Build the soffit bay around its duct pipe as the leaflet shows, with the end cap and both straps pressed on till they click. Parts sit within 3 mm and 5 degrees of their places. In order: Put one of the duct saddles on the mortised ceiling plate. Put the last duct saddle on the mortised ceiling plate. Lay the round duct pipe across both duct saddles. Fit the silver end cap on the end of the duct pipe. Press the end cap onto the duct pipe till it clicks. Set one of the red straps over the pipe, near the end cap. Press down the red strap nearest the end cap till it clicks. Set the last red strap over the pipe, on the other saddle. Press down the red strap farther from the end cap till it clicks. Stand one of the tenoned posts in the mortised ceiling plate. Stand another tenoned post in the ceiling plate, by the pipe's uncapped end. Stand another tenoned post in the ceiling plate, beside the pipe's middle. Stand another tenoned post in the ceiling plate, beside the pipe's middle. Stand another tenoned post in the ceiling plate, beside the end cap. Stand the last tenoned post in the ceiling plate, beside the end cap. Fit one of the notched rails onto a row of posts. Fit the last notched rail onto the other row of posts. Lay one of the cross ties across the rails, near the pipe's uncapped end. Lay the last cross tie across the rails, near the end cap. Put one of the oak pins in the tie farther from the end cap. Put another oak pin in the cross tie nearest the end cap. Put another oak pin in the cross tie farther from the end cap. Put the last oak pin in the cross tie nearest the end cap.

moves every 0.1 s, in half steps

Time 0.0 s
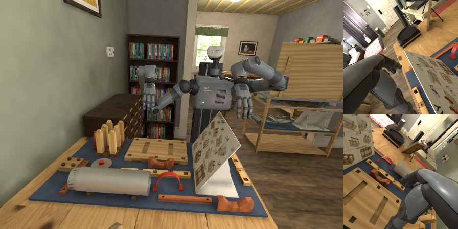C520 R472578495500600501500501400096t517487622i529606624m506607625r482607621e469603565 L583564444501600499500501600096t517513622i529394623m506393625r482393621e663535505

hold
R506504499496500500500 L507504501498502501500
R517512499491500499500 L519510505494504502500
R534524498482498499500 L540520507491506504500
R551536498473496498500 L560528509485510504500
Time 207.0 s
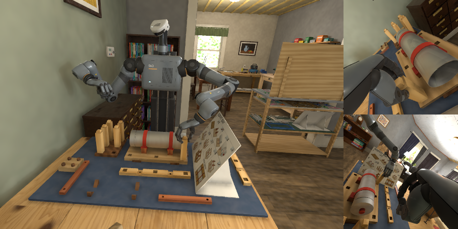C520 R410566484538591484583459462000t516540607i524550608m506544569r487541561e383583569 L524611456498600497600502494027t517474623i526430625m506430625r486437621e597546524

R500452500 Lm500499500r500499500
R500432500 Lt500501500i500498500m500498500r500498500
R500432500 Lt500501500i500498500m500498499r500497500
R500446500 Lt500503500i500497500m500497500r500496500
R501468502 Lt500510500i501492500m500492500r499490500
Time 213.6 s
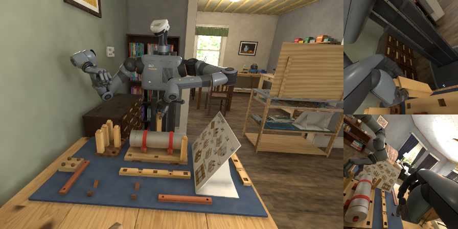C520 R410550484538591484583459462000t516540607i524551608m506544569r487541561e378578561 L488600511472596496530504405026t516474623i525432625m506430625r486437621e586529505

L604488479498532496500
L605488476497528497500t506472490
Re498500501 L604490475496526495500e537460545
L601496476496526495500e527462538
L594506475496524495500
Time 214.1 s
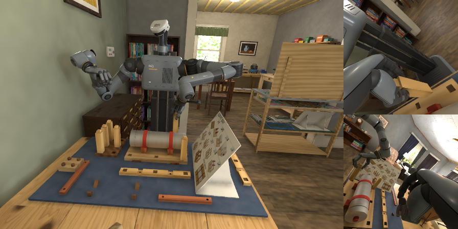C520 R410550484538591484583459462000t516540607i524551608m506544569r487541561e377578561 L515597506474596499505500400026t517474623i525431625m506431625r486437621e597519517

L580526479497520497500
L563542484497516497500
L537546490
L515536496
L504520498499502498500
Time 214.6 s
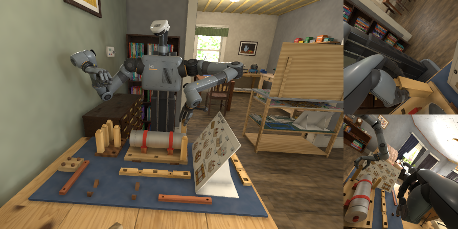C520 R411550484538591484583459462000t516540607i524551608m506544569r487541561e377578561 L526607503475597500496499400026t518474623i525431625m506431625r486437621e599521521

hold
Rt501502500
hold
L501500502
L501504502502500504500
L501510502502500506500t503472490
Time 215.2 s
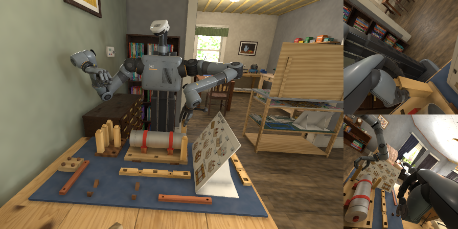C520 R410550484538591484583459462000t516540607i524551608m506544569r487541561e377578561 L526607503474597500495499400026t518474623i525431625m506431625r486437621e599521521

Rt501501499 L501514502
L500516500501502502500
L502516499
L500516500
L500514500
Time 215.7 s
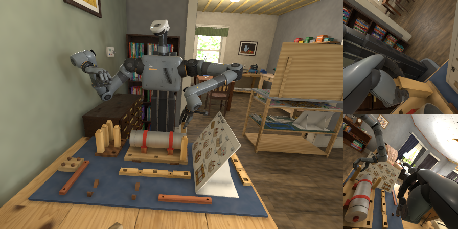C520 R410550484538591484583459462000t516540607i524550608m506544569r487541561e377578561 L526612503472596501494500400026t517474623i525432625m506431625r486437621e599524520

L500512500
hold
hold
R494500492500508500500 Lt503480494i499513496m500508497
R487500484500518500500 L500504500t501494499i500504499m500502499
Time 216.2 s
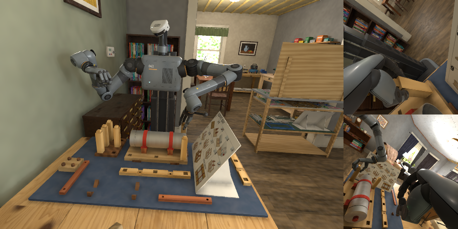C520 R410550484537591483582459461000t516540607i524550608m506544569r487541561e377578561 L526613503472596501494500400026t516474623i525432625m506431624r486437621e599524520

R476500475500530500500 Lt500501500i500499500m500499500r500499500
R466500467500542500500 Lt500501500i500499500m500499500r500498500
R461498460498550501500i500499499 Lt500501500i500498500m500498500r500497500
R457500455498556501500 Lt500501500i500498500m500497500r500497500
R456500454498558501500e508504514 Lt500506500i501494500m500494500r499492500
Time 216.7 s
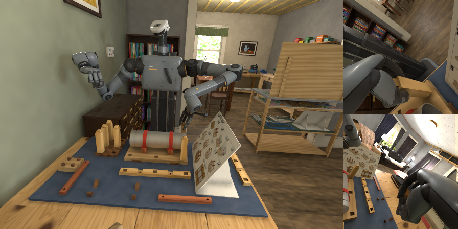C520 R400550474528591470561459432000t516540607i524551608m506544569r487541561e377578566 L526613503472596501494500400032t516477623i526429625m506428624r486435621e599525520

R456500454498558501500i500499500e508504508 L500498500t501509500i501492500m500493500r499490500
R458500453498558501500e503502503 L500484500t501507500i500495500m500496500r499489500
R458500453498556501500e501500497 L500466500
R461498456498554501500e502498488 L500448500
R466498460498548501500i500499499 L494438501500498500500
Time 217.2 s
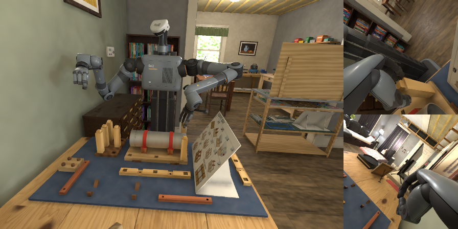C520 R388550461509591460519459411000t516540607i524551609m506544569r487541561e378578565 L526607503472596501494499400046t517485623i526422625m506422624r485422621e600521521

R474500470498536501500 L466444493500486500500
R482500479499526503500 L434458483503476501500
R490500487 L408476474503468501500e473512457
R496502495500504500500 L398488470500462500500e464516448
L393494470500462500500e459518446
